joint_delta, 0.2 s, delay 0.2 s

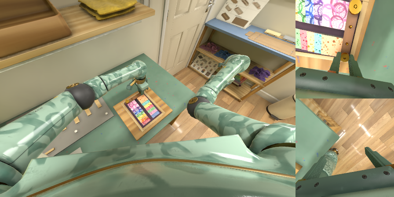R joints 44 -5 53 86 94 135 75, 438 -457 118, 0 0 -100, 0 -100 0, 110. L joints 64 -1 -79 53 88 -97 -157, 504 -3 74, 0 1 -100, 87 50 1, 22. Torso joints 415. Base. Camera 109 -7 636, 51 -6 -86, -11 -99 0

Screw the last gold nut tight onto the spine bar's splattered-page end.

L500499500498500501498515 B500500500
